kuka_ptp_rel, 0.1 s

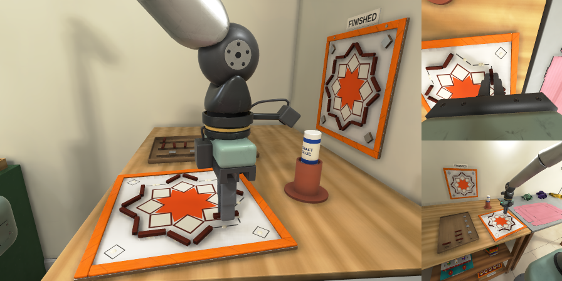R joints -9 29 2 106 -1 45 3, 531 92 816, 0 1 -100, 14 -99 -1, 7. Torso joints 403. Base. Camera 492 -230 1024, 5 96 -29, 100 -5 -1

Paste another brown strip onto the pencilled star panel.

PTP_REL {A1 -0.01, A2 0.10, A3 -0.02, A4 -0.02, A5 -0.01, A6 -0.08, A7 0.01}
GRIP(6.1)
